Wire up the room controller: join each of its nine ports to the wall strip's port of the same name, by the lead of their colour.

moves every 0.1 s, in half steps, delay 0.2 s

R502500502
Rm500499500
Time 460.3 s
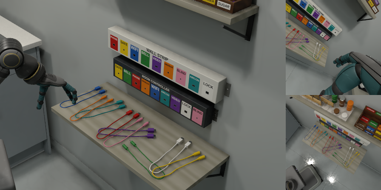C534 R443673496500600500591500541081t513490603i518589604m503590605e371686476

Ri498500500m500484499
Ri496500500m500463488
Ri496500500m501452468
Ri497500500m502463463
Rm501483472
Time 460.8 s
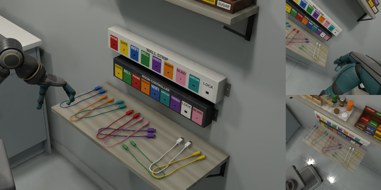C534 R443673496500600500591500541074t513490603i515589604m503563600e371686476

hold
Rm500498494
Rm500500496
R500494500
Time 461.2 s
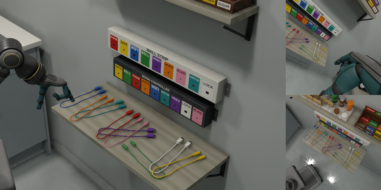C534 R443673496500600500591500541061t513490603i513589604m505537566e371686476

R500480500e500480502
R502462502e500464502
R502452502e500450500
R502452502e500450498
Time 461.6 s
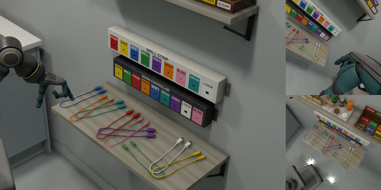C534 R443671496500600500591500541061t513489603i513589604m505537563e371685477

R502464500e497460497
R502480500e499478496
hold
hold
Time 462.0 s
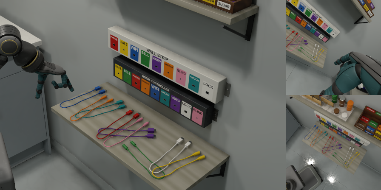C534 R443663496500600500591500541061t513489603i513589604m505537563e371677477

hold
B502499502
B510497512
B523494528
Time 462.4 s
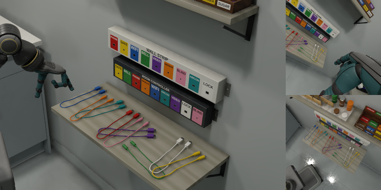C534 R443663496500600500591500541061t513489603i513589604m505537563e371676476

B537491544
B548488556
B555487564
B556487567
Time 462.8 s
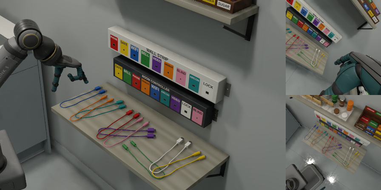C534 R456663508500600500587500550061t513489603i513589604m505537563e383676480

B553487563
B546488555
B535491543
R496498501 B522495527
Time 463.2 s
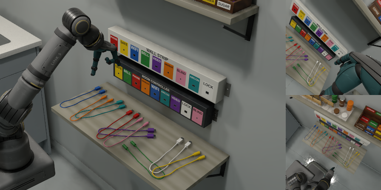C534 R480663534500600500576500565061t513489603i513589604m505537563e413676493

hold
hold
hold
hold
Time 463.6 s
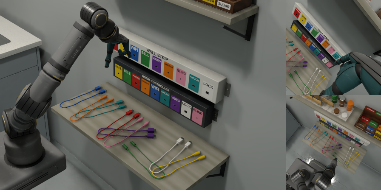C534 R486663545500600500571500570061t513489603i513589604m505537563e425676501

hold
hold
hold
hold
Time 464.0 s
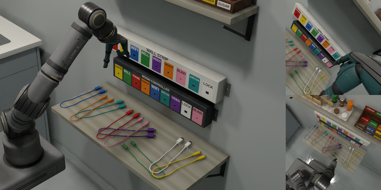C534 R485663544500600500571500570061t513489603i513589604m505537563e424676501

R501496506500500498500
R499486515500502492500e487490505
R498472527503504485500e473480508
R495460542503506479500e460470515
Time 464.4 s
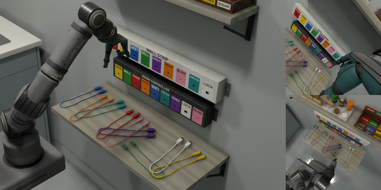C534 R485662545501600500571499570061t513489603i513589604m505537563e424676501

R497454558504506472500e450462523
R501452578503508467500e440458536
R509454596504508462500e435454549
R521466612504508462500e435452566
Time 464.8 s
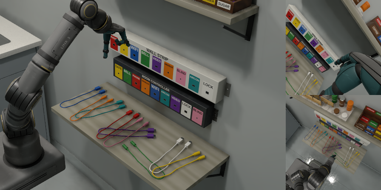C534 R485655552515599502573488568061t513489603i513589604m505537563e418671503

R540484622504510464500e440454581
R565512627503512467500e452458597
R594542620504516470500e468466612
R625576601506518474500e488478620
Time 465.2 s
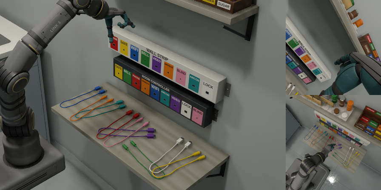C534 R490650572536593502572471563061t513489603i513589604m505537563e407663514

R654610566509524477500e513490622
R674644527516532482500e539504618
R679680493535542490500
R666718473562554505500
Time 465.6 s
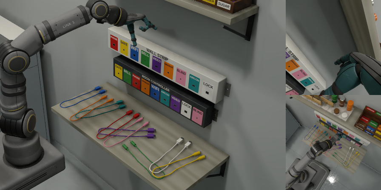C534 R512663589550587500574458553061t513489603i513589604m505537563e404658536

R635736464591562514500
R598734454604566518500
R566720436608568517500e584546537
R541702419602568514500
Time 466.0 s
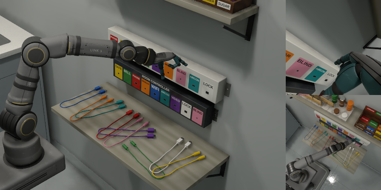C534 R539701586549585518586449507061t513489603i513589604m505537563e417662554

R521682409594566510500
R507660402581564506500
R495638403570558503500e556542504
R486614411556550502500
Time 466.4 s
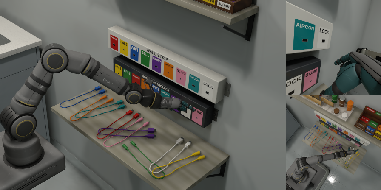C534 R547736573556570545579471446061t513489603i513589604m505537563e431670559

R483588426543542501500
R483562444531532499500
R490538465518520500500
R495518485
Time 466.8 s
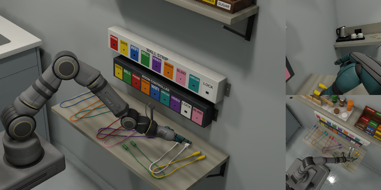C534 R545755558569555547559495419061t513489603i513589604m505537563e440677559

hold
R500500498500500500500
hold
hold
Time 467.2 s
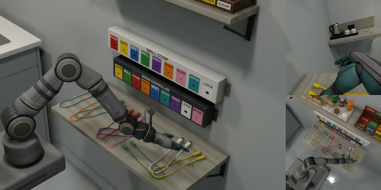C534 R544758555572552546554500416061t513489603i513589604m505537563e442679559

R503510503t500502501i500498501
R505522505t500508501i500492501
R512540508502500500500t500512501i500489501
R517552511t500512501i500488501
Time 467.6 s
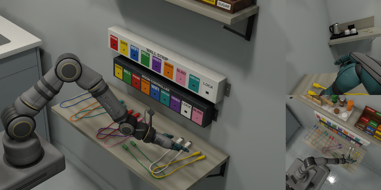C534 R544759555572552546554500416060t513490603i513588604m505537563e443679558

R524560515i500492499
R529558518t500506499i500492499
R529544518t500503498i500490499
R524528515t500507499i500488500
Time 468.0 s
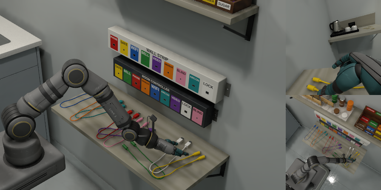C534 R548768557572551547554500416039t513504606i513574606m505537563e447685560

R515514511t500510500i500488500
Rt500511500i500495500
Rt500511500i500495500
Rt500499500i500499500
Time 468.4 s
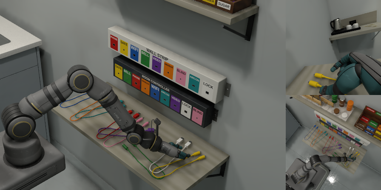C534 R552773560572551547554500416025t513512605i513561605m505537563e451692562

Rt500510498i501486497m501500498
Rt499502500i499498500m501500500
Rt500504500
R502500502500502500500t501512497i501491497m500500499
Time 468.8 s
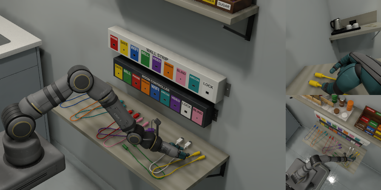C534 R552773560572551547554500416013t513519604i514553604m505537562e451693562

R510500506498504500500t500501500i500502500m499500500
R521504514498506500500
R534510523497510503500m500500501
R539520530498510502500
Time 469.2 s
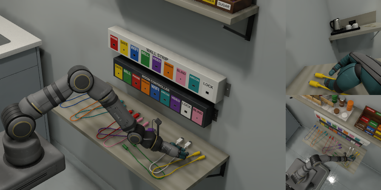C534 R553773560573552545553500415006t513526603i514551604m505537562e451693563

R540530532498508502500
R532536526498506502500
R520534516e505550521
R512528510
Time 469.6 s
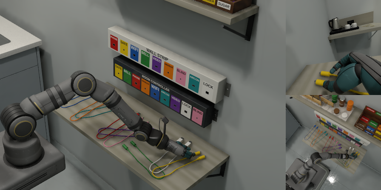C534 R559777565574553541548500412012t513522604i513556605m505537563e452701569

R514516507
R516508509
hold
hold
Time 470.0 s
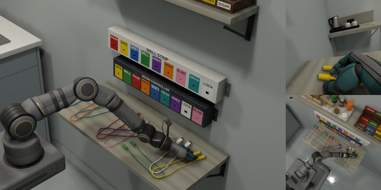C534 R562782567574554540547500412012t513522604i513556605m505537563e453709571

R502500500
Rt500504500i500497500
Rt500505500
R500500500i500497500
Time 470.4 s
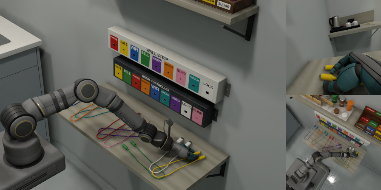C534 R563782568574554540547500412012t513522604i513556605m505537563e454711572

Rt500504500i500497500
Rt500504500i500497500
Rt500504500i500497500
Rt499504500i500496500
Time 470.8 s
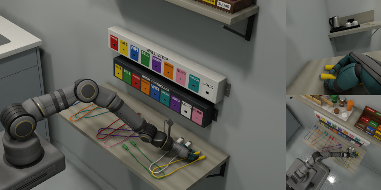C534 R563782568574554540547500412005t513527604i513553605m505537563e454711572

Rt500501500i500499500
Rt500505498i501495498m500500499
Rt500509497i501491497m500500497
Rt500510496
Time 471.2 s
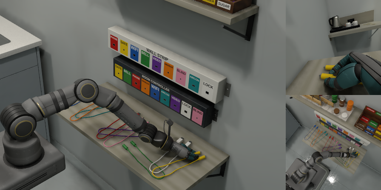C534 R563782568574554540547500412003t513528605i513552605m505537563e454711572

Rt500510497i501491497m500500497
Rt501510497m500500497
Ri502490497
Rm500500497
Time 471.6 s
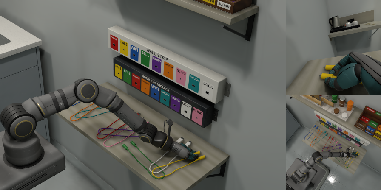C534 R563782568574554540547500412002t513530604i513550605m506537559e454711572

hold
hold
R494486493505498493500m500500498
R489470486509498484500
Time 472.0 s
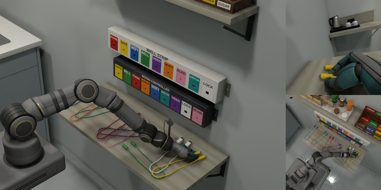C534 R563782568574554540547500412002t513530604i514550605m506537556e454711572

R478452476518492469500
R472440474524484460500m500500498
R467430472532474450500
R465422473539466446500
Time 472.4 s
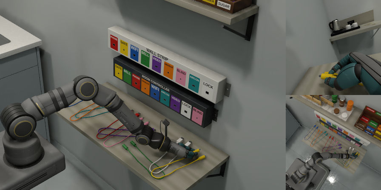C534 R561776565579542544549499413002t513530604i514550605m506537555e454706569

R465420473544460447500
R463418473546456449500
R466412475545452455500
R468406476546450459500
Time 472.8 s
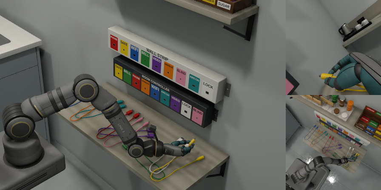C534 R555761560575504565566500424002t513530604i514550605m506537553e456700559

R470394478544448468500e507492457
R471384482541448472500
R474372485534450480500
R475364487529454485500
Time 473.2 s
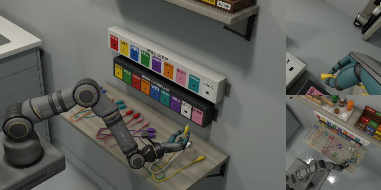C534 R549743557550468581585501448002t513530604i514550605m506537553e458699550

R477358489523460491500
R479354488517468494500
R482360492513476495500
R484370493509484496500e456442495
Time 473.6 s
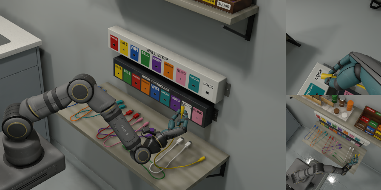C534 R543718555524451584596500473002t513530604i514550605m506537553e455691545

R487388495e457450501
R491402496
R493412495502500500500
R493420497502502500500
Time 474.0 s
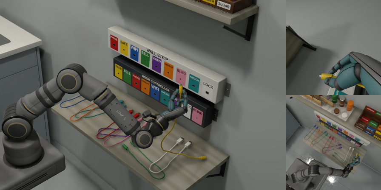C534 R540696554515446583598500482002t513530604i514550605m506537553e448680543

R494424499502504500500
R494428499502506500500t502510497i501491497m500501500
R496428499502508500500
R495430497502508500500
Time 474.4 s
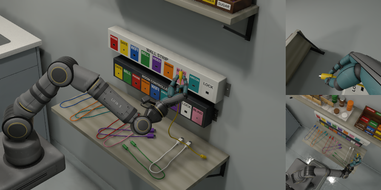C534 R539682553516445582598500481002t513530604i514550605m506537553e441674543

R496428499500510500500
R496426499500512500500
R496418499500514500500
R496410499500518500500
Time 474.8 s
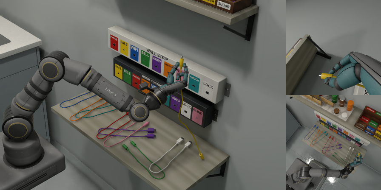C534 R538669552521445581597500475002t514530604i514550605m506538553e435669542

R496406501500520500500
R496408501500520500500
R496422501500518500500
R497438503500516500500
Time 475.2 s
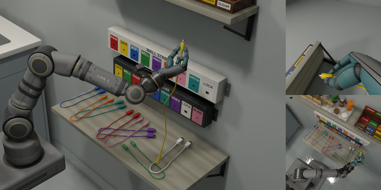C534 R538653552529445578594500465002t514530604i514550605m506538553e427664542

R495462505
R494482510500506502500
R487496517500504502500
R479500525500504500500
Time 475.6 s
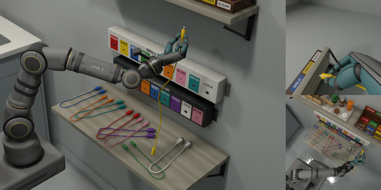C534 R537643552535445575590500457002t514530604i514550605m506538553e421662541

R471500535500504500500
R463500545500506500500
R455500555500506500500
R446500563500508500500
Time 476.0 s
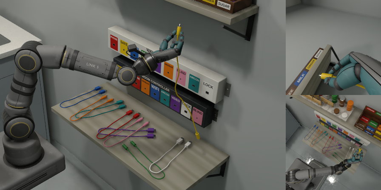C534 R533643557538445574589500455002t514530604i514550605m506538553e417660541

R438500573500510500500
R432500581500510500500
R422500591500512500500
R415500599498512500500
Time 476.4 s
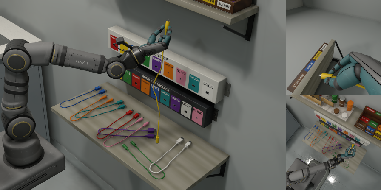C534 R523643568542444572587500450002t514530604i514550605m506538553e407658539

R409500606498514500500
R404498612498516500500
R406500611500516500500
R409500608500516500500
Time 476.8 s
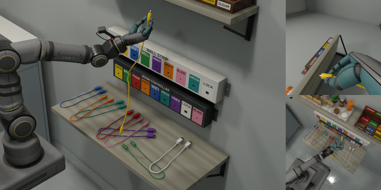C534 R508643586547445568582500443002t514530604i514550605m506538553e397658536

R417502598500514500500
R424500591500512500500
R432500581500510500500
R438504573500510500500
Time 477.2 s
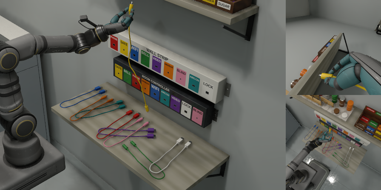C534 R492643604553444564577500436002t514530604i514550605m506538553e395658536

R446520563500508500500
R451542556498508500500
R454572543498506502500
R454598533497506503500
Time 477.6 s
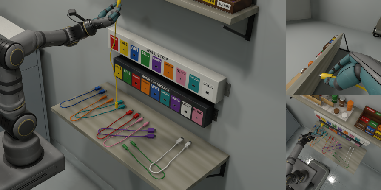C534 R480645617557445560573500431002t514530604i514550605m506538553e398658540

R448616522495504505500
R439622512492502508500
R429618504487500513500
R424614499482500518500
